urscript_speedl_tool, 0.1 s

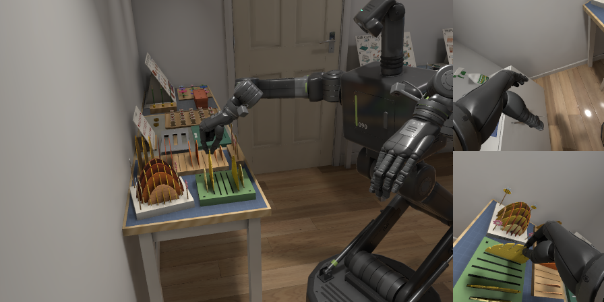R -81 482 1117, -15 99 1, -99 -15 -1, 0, tips 15 42 124, 17 53 125, 6 45 62, -10 43 56, -22 42 51. L 340 399 709, 0 100 0, 87 0 49, 96, tips 15 12 123, 21 -106 124, 4 -106 125, -13 -107 122, -28 -104 102. Base. Camera 629, -2 40 92, 100 5 0

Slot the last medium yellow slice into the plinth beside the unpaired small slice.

speedl(in_tool([0.000, 0.000, 0.000, 0.00, 0.00, 0.00]), a=5) # right
rq_move(255) # right
set_thumb([0.000, 0.000, 0.000]) # right
set_index([0.000, 0.000, 0.000]) # right
set_middle([0.000, 0.000, 0.000]) # right
set_ring([0.000, 0.000, 0.000]) # right
set_little([0.000, 0.000, 0.000]) # right
speedl(in_tool([0.000, 0.000, 0.000, 0.00, 0.00, 0.00]), a=5) # left
rq_move(0) # left
set_thumb([0.000, 0.000, 0.000]) # left
set_index([0.000, 0.000, 0.000]) # left
set_middle([0.000, 0.000, 0.000]) # left
set_ring([0.000, 0.000, 0.000]) # left
set_little([0.000, 0.000, 0.000]) # left
set_base([0.000, 0.000, 0.00])
